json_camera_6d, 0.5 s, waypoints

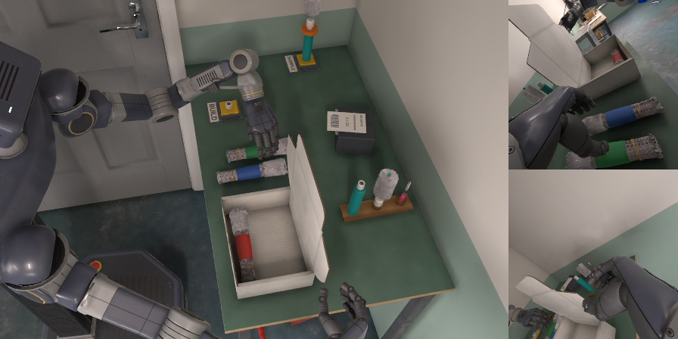R 163 247 962, -19 -69 70, 98 -15 11, 26, tips 15 26 124, 21 68 125, 4 67 126, -12 68 122, -28 70 109. L 7 -67 1357, 2 71 71, -38 -65 66, 66, tips 15 -6 124, 21 -87 125, 4 -87 125, -12 -88 122, -27 -88 109. Base. Camera 1163, 0 -58 -82
{"right": {"position": [0.163, 0.247, 0.962], "rotation": [-0.031, -0.710, -0.703, 0.982, -0.152, 0.111], "gripper": 0.026, "thumb": [0.015, 0.026, 0.124], "index": [0.021, 0.068, 0.125], "middle": [0.004, 0.067, 0.126], "ring": [-0.012, 0.068, 0.122], "little": [-0.028, 0.070, 0.109]}, "left": {"position": [0.007, -0.067, 1.357], "rotation": [-0.924, 0.283, -0.257, -0.382, -0.648, 0.659], "gripper": 0.066, "thumb": [0.015, -0.006, 0.124], "index": [0.021, -0.087, 0.125], "middle": [0.004, -0.087, 0.125], "ring": [-0.012, -0.088, 0.122], "little": [-0.027, -0.088, 0.109]}, "base": [0.000, 0.000, 0.000]}

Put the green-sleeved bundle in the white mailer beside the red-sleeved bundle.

{"right": {"position": [0.163, 0.247, 0.962], "rotation": [-0.031, -0.710, -0.703, 0.982, -0.153, 0.111], "gripper": 0.026, "thumb": [0.015, 0.026, 0.124], "index": [0.021, 0.068, 0.125], "middle": [0.004, 0.067, 0.126], "ring": [-0.012, 0.068, 0.122], "little": [-0.028, 0.070, 0.109]}, "left": {"position": [0.028, -0.106, 1.400], "rotation": [-0.996, 0.065, -0.054, -0.084, -0.663, 0.744], "gripper": 0.066, "thumb": [0.015, -0.006, 0.124], "index": [0.021, -0.086, 0.125], "middle": [0.004, -0.087, 0.125], "ring": [-0.012, -0.087, 0.122], "little": [-0.027, -0.090, 0.109]}, "base": [0.000, 0.000, 0.000]}
